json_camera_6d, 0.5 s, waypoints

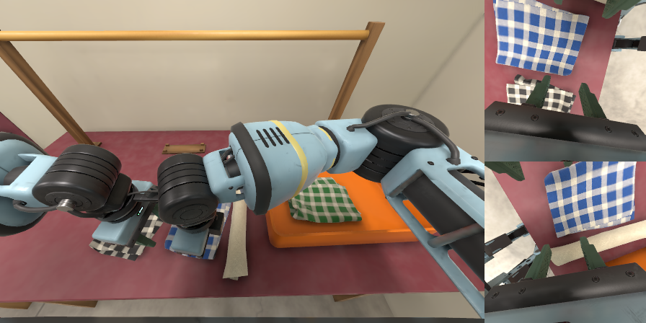R -87 169 371, -7 64 76, 15 -75 65, 52. L -203 158 380, 7 65 76, -15 76 -64, 52. Base. Head 0 45. Camera 1312, 0 -71 -70
{"right": {"position": [-0.087, 0.169, 0.371], "rotation": [-0.986, -0.162, 0.043, 0.151, -0.749, 0.646], "gripper": 0.052}, "left": {"position": [-0.203, 0.158, 0.380], "rotation": [0.987, 0.067, -0.149, -0.148, 0.757, -0.636], "gripper": 0.052}, "base": [0.000, 0.000, 0.000], "head": [0.001, 0.782]}

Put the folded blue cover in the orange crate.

{"right": {"position": [-0.097, 0.253, 0.449], "rotation": [-0.984, -0.162, 0.077, 0.173, -0.747, 0.642], "gripper": 0.054}, "left": {"position": [-0.204, 0.235, 0.465], "rotation": [0.981, 0.096, -0.171, -0.184, 0.749, -0.637], "gripper": 0.055}, "base": [0.000, 0.000, 0.000], "head": [0.001, 0.782]}
